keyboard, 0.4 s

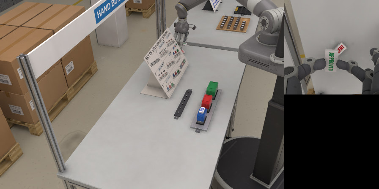R 220 1102 2053, 0 100 0, -53 0 -85, 23, tips 0 -25 158, 30 103 172, 0 21 160, -30 103 172. Base. Camera 2028, -4 60 80, 100 7 0

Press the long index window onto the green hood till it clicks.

> x15 thumb 0 2 -2 index 0 -3 1 middle 0 -4 -2 ring 0 -3 1 B -76 3 -5.3
